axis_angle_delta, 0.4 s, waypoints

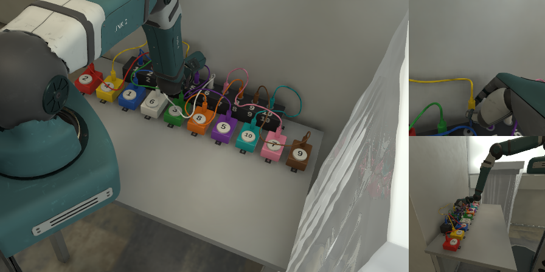R 622 389 835, 24 66 -71, 96 -8 25, 3, tips 17 35 124, 16 60 125, 7 45 63. Base. Camera -12 -411 1653, 46 48 -75, 79 -60 9

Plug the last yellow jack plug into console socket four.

position: -1.0 0.1 0.0; rotation: 0.11 -0.45 0.89 0.4; gripper: 0.0; thumb: 0.0 0.7 -0.2; index: 0.1 -0.7 -0.2; middle: -0.1 0.0 -0.1
base: 0.0 0.0 0.0
